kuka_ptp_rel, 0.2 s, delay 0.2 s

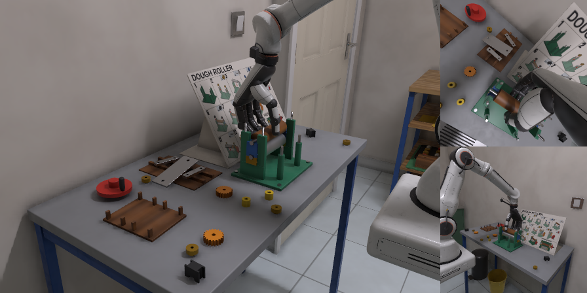R joints 6 13 107 -15 61 -25, 540 -31 120, -50 -1 -87, 87 2 -50, 42, tips 22 37 176, 30 101 178, 6 101 178, -18 100 173, -39 100 156. Torso joints 483. Base. Camera 51 881 496, 54 -76 -38, -81 -58 1

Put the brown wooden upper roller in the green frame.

PTP_REL {A1 0.04, A2 -0.38, A3 -0.58, A4 -0.15, A5 0.96, A6 -0.15}
GRIP(38.3)
SET_thumb({thumb_x -1.1, thumb_y 3.5, thumb_z 1.0})
SET_index({index_x 0.0, index_y -5.9, index_z 0.0})
SET_middle({middle_x 0.0, middle_y -4.3, middle_z 0.0})
SET_ring({ring_x 0.0, ring_y -6.1, ring_z 0.0})
SET_little({little_x 0.0, little_y -7.1, little_z 0.0})
